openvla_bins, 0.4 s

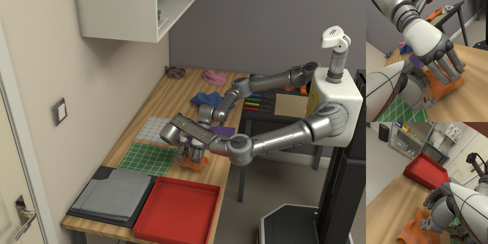R 87 182 1852, 0 86 52, -41 47 -78, 36, tips 14 25 134, 25 76 135, 6 77 135, -12 77 131. L -3 175 1863, 0 84 54, -41 49 -77, 36, tips 14 -25 134, 25 -77 136, 6 -77 135, -11 -77 131. Base. Camera 1195, 0 -85 -53

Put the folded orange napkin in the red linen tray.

124 134 119 129 129 130 90 128 128 128 128 128 128 128 128 128 128 128 128 124 138 114 127 130 129 87 128 128 128 128 128 128 128 128 128 128 128 128 128 128 128
